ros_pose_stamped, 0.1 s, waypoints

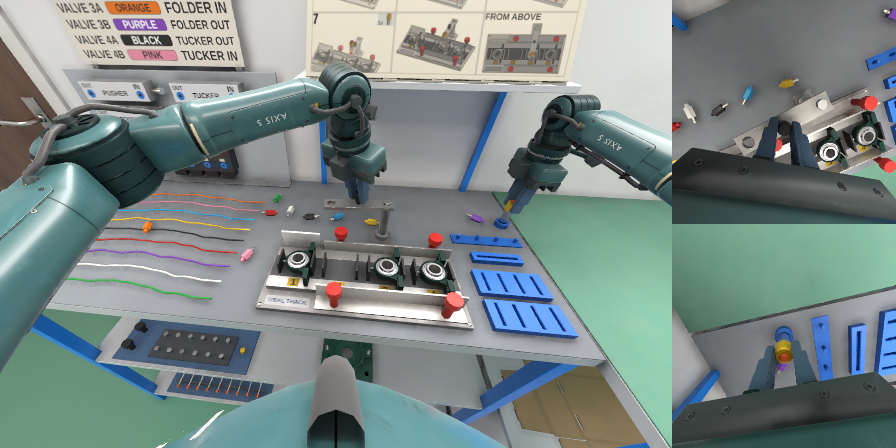R 578 -431 69, 0 0 -100, -99 10 0, 23. L 527 -47 131, 19 -17 -97, -67 -74 0, 18. Base. Head 0 41. Camera 113 0 412, 75 0 -66, 0 -100 0
right_pose: {position: {x: 0.5776, y: -0.4310, z: 0.0688}, orientation: {x: -0.671, y: 0.742, z: 0.001, w: 0.001}}
right_gripper: {position: 0.0226}
left_pose: {position: {x: 0.5271, y: -0.0470, z: 0.1313}, orientation: {x: 0.926, y: -0.355, z: 0.120, w: 0.048}}
left_gripper: {position: 0.0175}
base: {forward: 0.0000, left: 0.0000, turn_left: 0.000}
head: {pan: 0.000, tilt: 0.720}

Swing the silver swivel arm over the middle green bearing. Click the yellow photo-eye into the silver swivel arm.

right_pose: {position: {x: 0.5776, y: -0.4309, z: 0.0709}, orientation: {x: -0.666, y: 0.746, z: 0.004, w: 0.001}}
right_gripper: {position: 0.0000}
left_pose: {position: {x: 0.5092, y: -0.0493, z: 0.1323}, orientation: {x: 0.967, y: -0.219, z: 0.126, w: 0.031}}
left_gripper: {position: 0.0000}
base: {forward: 0.0000, left: 0.0001, turn_left: 0.000}
head: {pan: -0.004, tilt: 0.720}
